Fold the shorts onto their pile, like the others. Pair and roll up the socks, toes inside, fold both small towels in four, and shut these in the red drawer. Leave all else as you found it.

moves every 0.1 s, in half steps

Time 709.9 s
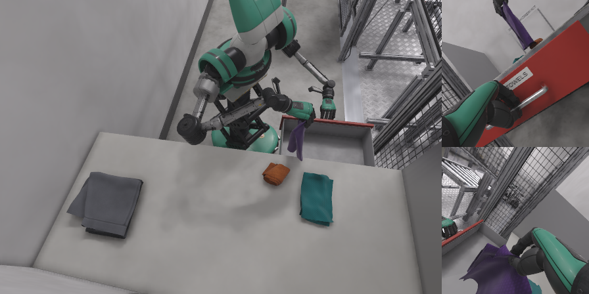C560 R572715400530595497595469490000t517539623i520554626m507553626r488548622l473549609e456704386 L626805459487577437516564575000t517460623i523447625m506448625r488444621l473445609e586757564

L505494515
L506494513
L506494513
L506494513498500501500
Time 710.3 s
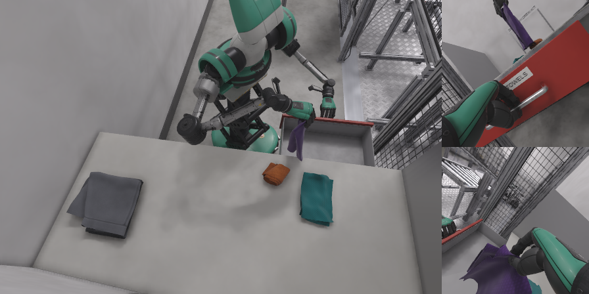C560 R572715400530595497595469490000t517539623i520554626m507553626r488548622l473549609e456704386 L627805461488577437516564575000t517460623i523447625m506448625r488444621l473445609e586757566

L506494516
L505494515
L506494513
L506494513
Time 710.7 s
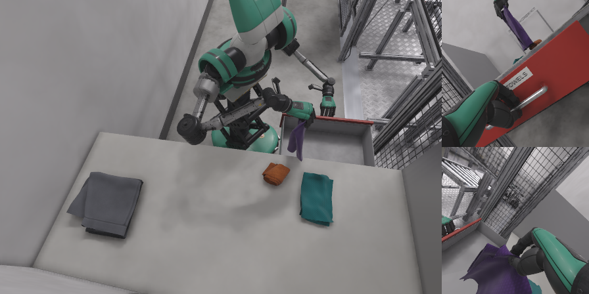C560 R572715400530595497595469490000t517539623i520554626m507553626r488548622l473549609e456704386 L627805463488576437516565575000t517460623i523447625m506448625r488444621l473445609e585757567

L506494513
L506492513
L506494513
L506494516500498503500
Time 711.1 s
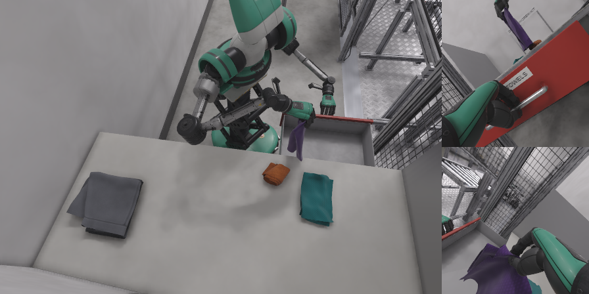C560 R572715400530595497595469490000t517539623i520554626m507553626r488548622l473549609e456704386 L628805466488576437516565575000t517460623i523447625m506448625r488444621l473445609e585756568

L506494516
L506494513
L506494513
L506494513
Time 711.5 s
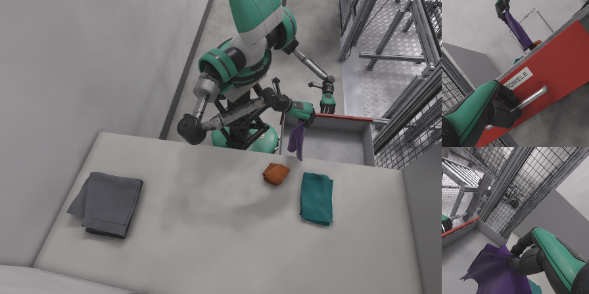C560 R572715400530595497595469490000t517539623i520554626m507553626r488548622l473549609e456704386 L628805468488576437516565575000t517460623i523447625m506448625r488444621l473445609e584756569

L507494515
L506494513
L507494515
L507494515
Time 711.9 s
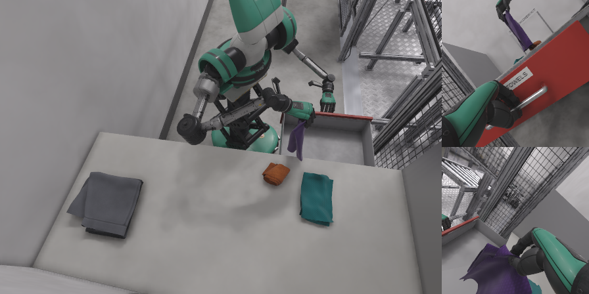C560 R572715400530595497595469490000t517539623i520554626m507553626r488548622l473549609e456704386 L629805470488576436516565575000t517460623i523447625m506448625r488444621l473445609e584755570

L507494515
L506494513
L506494513
L506492513
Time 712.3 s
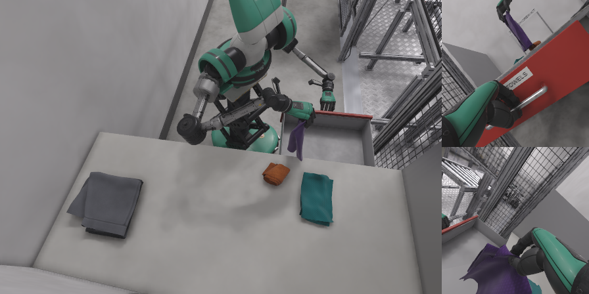C560 R572715400530595497595469490000t517539623i520554626m507553626r488548622l473549609e456704386 L629805473488576437516565575000t517460623i523447625m506448625r488444621l473445609e583755571

L507494515
L507494515
L507494515
L507494515
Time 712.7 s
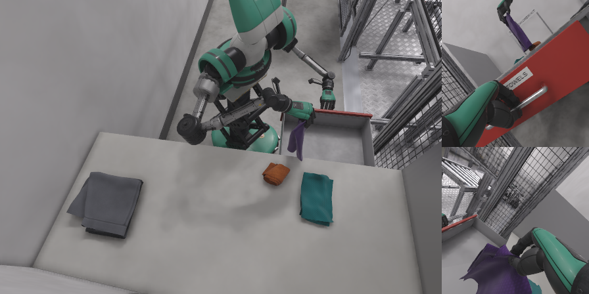C560 R572715400530595497595469490000t517539623i520554626m507553626r488548622l473549609e456704386 L630805475488576437516565575000t517460623i523447625m506448625r488444621l473445609e583754572

L506494513
L506492513
L506492513
hold
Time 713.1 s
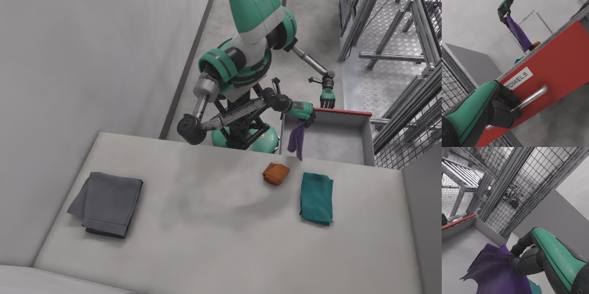C560 R572715400530595497595469490000t517539623i520554626m507553626r488548622l473549609e456704386 L630805477488576437516565575000t517460623i523447625m506448625r488444621l473445609e583754573

L505494509
hold
hold
hold
hold
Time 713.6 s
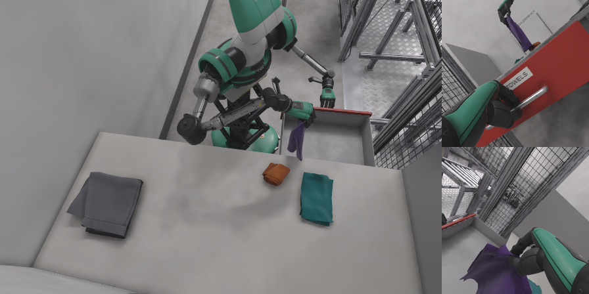C560 R572715400530595497595469490000t517539623i520554626m507553626r488548622l473549609e456704386 L630805478488576437516565575000t517460623i523447625m506448625r488444621l473445609e582754573

R514500501
R530500501500502497500
R550502499
R561504497500504497500e558506487
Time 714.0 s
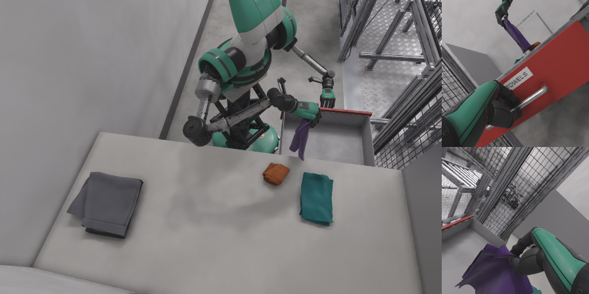C560 R580716400532595497594468489000t517539623i520554626m507553626r488548622l473549609e462705385 L630805478488576437516565575000t517460623i523447625m506448625r488444621l473445609e582754573

R567506498499504496500
R567508498499504496500
R568510497499504496500
R568510497499504496500
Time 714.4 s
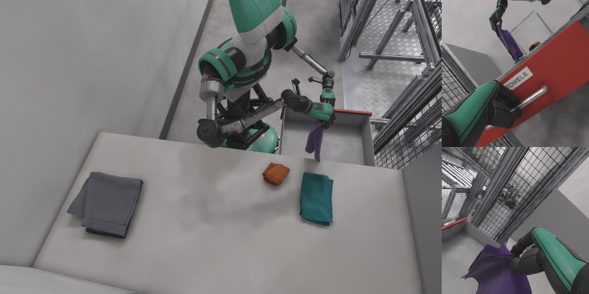C560 R594718399534594496593466487000t517539623i520554626m507553626r488548622l473549609e476707383 L630805478488576437516565575000t517460623i523447625m506448625r488444621l473445609e582754573

R568512497499504496500
R567512495498502494500
R567514495498502494500
R566516494500504494500
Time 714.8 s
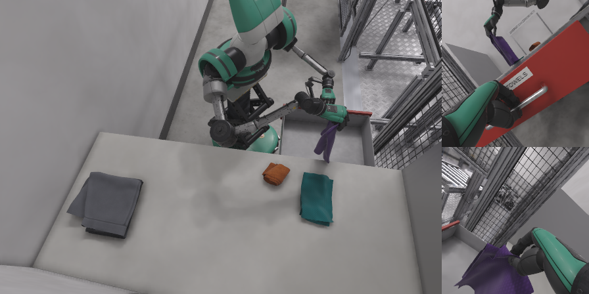C560 R606720397536593494592464486000t517539623i520554626m507553626r488548622l473549609e488709384 L630805478488576437516565575000t517460623i523447625m506448625r488444621l473445609e582754573

R566516494499504493500
R564518492
R564520492498502494500
R564520492499502493500e547506515
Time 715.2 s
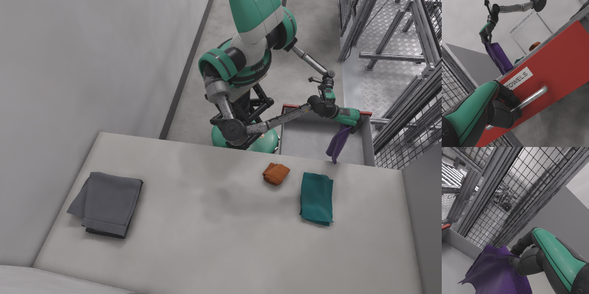C560 R622725396539592493590460484000t517539623i521554626m507553626r488548622l473549609e499712387 L630805478488576437516565575000t517460623i523447625m506448625r488444621l473445609e582754573

R564522492499502493500e544506517
R563524490499502493500
R562528492499504493500
R559532492498504494500
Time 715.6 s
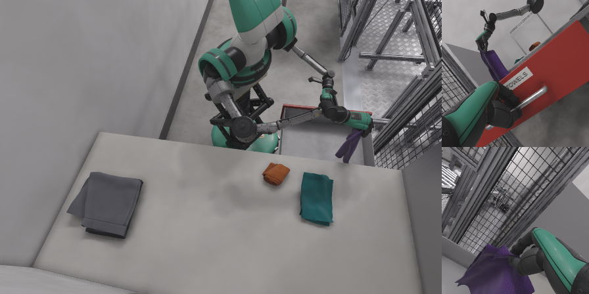C560 R635730394543590492589457483000t517539623i521554626m507553626r488548622l473549609e509713391 L630805478488576437516565575000t517460623i523447625m506448625r488444621l473445609e582753573

R559534492496502493500
R556536491498502491500
R553540491499502493500
R550546494
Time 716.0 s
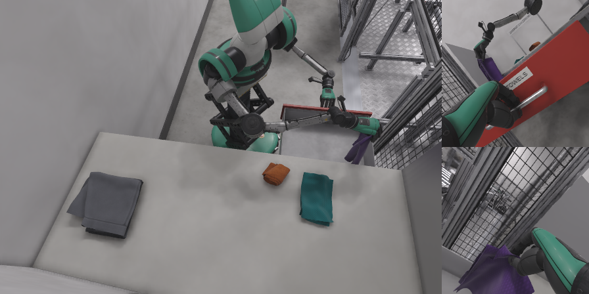C560 R647738392546588491587453482000t517539623i521554626m507553626r488548622l473549609e518716397 L630805478488576437516565575000t517460623i523447625m506448625r488444621l473445609e582753573

R546550495499502496500
R540554494498500494500
R534552494
R527546495499502496500
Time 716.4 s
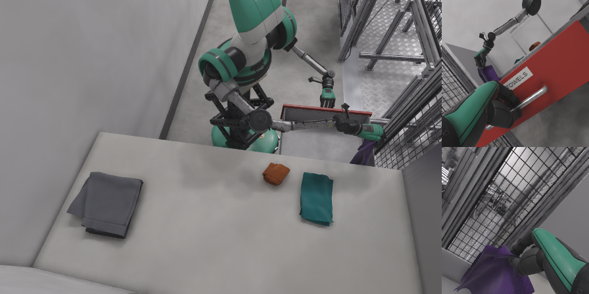C560 R655749391548587491586451483000t517539623i521554626m507553626r488548622l473549609e526719404 L630805478488576437516565575000t517460623i523447625m506448625r488444621l473445609e582753573

R519534497
R511524498
R506512498
hold
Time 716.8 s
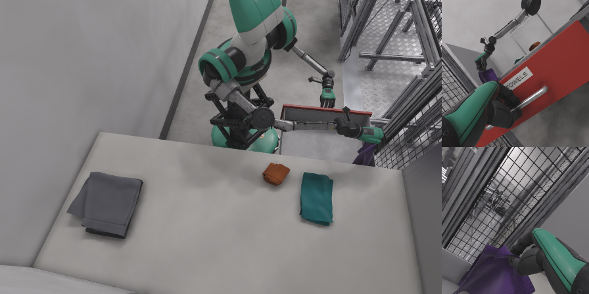C560 R658754390549587490585450482000t517539623i521554626m507553626r488548622l473549609e530720408 L630805478488576437516565575000t517460623i523447625m506448625r488444621l473445609e582753573

hold
hold
hold
hold
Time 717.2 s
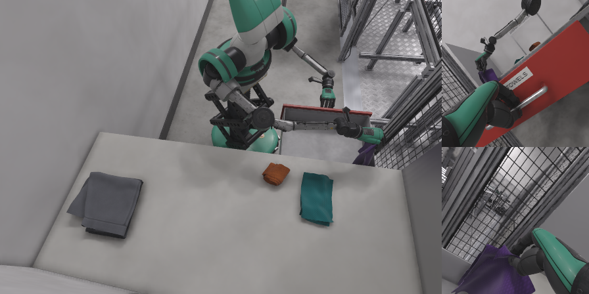C560 R657754390549587490585450482000t517539623i521554626m507553626r488548622l473549609e530720408 L630805478488576437516565575000t517460623i523447625m506448625r488444621l473445609e582753573

R501498502
hold
hold
hold
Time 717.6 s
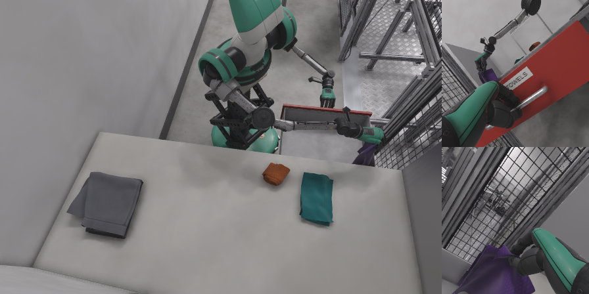C560 R658754390549587490585450482000t517539623i521554626m507553626r488548622l473549609e530720408 L630805478488576437516565575000t517460623i523447625m506448625r488444621l473445609e582753573

hold
hold
hold
hold
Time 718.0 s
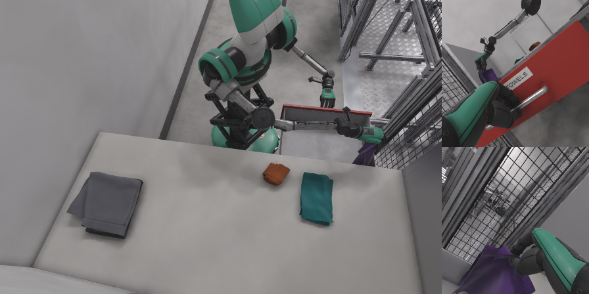C560 R658754390549587490585450482000t517539623i521554626m507553626r488548622l473549609e530720408 L630805478488576437516565575000t517460623i523447625m506448625r488444621l473445609e582753573

R498498501
hold
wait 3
R500498500
hold
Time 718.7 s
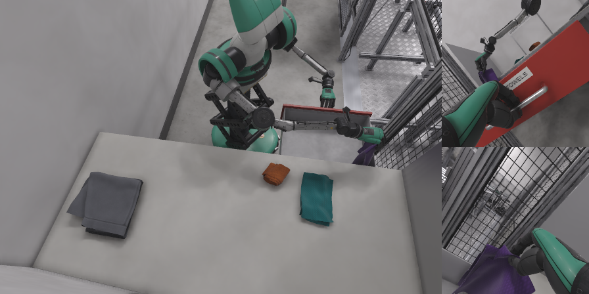C560 R658753390549587490585450482000t517539623i521554626m507553626r488548622l473549609e530720408 L630805478488576437516565575000t517460623i523447625m506448625r488444621l473445609e582753573

R494502502
R487510506
R478518508
R471524512500498500500e470520481
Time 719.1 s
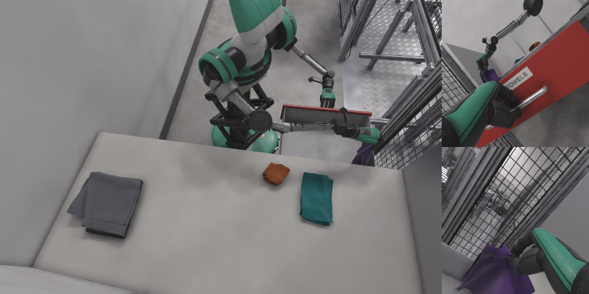C560 R655756392549587490585450482000t517539623i521554626m507553626r488548622l473549609e527723406 L630805478488576437516565575000t517460623i523447625m506448625r488444621l473445609e582753573

R466528513
R465530514
R465532514501500502500
R464530513
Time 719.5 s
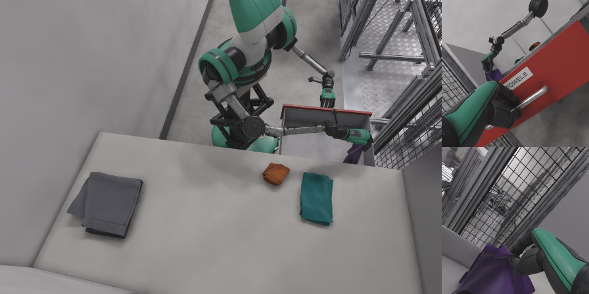C560 R647763394549587490585451483000t517539623i521554626m507553626r488548622l473549609e520728403 L630805478488576437516565575000t517460623i523447625m506448625r488444621l473445609e582753573

R465530512
R465532512
R465532512501498502500
R465532509
